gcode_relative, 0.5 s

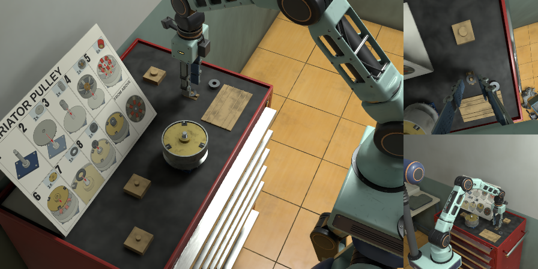R 577 -66 52, 0 1 -100, 0 -100 -1, 40. Base. Camera 89 809 1085, 29 -55 -78, -89 -46 0

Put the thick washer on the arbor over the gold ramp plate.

G91 G1 X-1.5 Y-0.6 Z-16.4
